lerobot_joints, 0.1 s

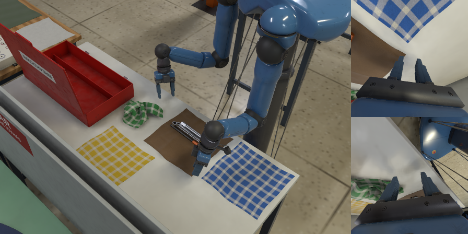R joints 0 -7 122 22 -113 -79, 379 -140 38, 1 34 -94, -100 3 0, 59. L joints 28 -7 128 6 -108 -52, 387 354 65, 25 3 -97, 42 90 13, 33. Torso joints 687. Base. Camera 756 1179 1305, -21 -66 -72, -96 28 3
{"right_j1.pos": 0.2, "right_j2.pos": -6.8, "right_j3.pos": 121.9, "right_j4.pos": 22.0, "right_j5.pos": -113.1, "right_j6.pos": -79.5, "right_grip.pos": 63, "left_j1.pos": 27.9, "left_j2.pos": -6.7, "left_j3.pos": 128.2, "left_j4.pos": 5.7, "left_j5.pos": -107.8, "left_j6.pos": -51.5, "left_grip.pos": 35, "t1.pos": 687.3, "forward.pos": 0.0, "left.pos": 0.0, "turn_left.pos": 0.0}

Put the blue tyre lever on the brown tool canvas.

{"right_j1.pos": 0.1, "right_j2.pos": -6.7, "right_j3.pos": 121.8, "right_j4.pos": 21.9, "right_j5.pos": -113.1, "right_j6.pos": -79.4, "right_grip.pos": 63, "left_j1.pos": 34.7, "left_j2.pos": -1.5, "left_j3.pos": 123.3, "left_j4.pos": 7.3, "left_j5.pos": -108.3, "left_j6.pos": -50.4, "left_grip.pos": 39, "t1.pos": 687.3, "forward.pos": 0.0, "left.pos": 0.2, "turn_left.pos": 0.0}
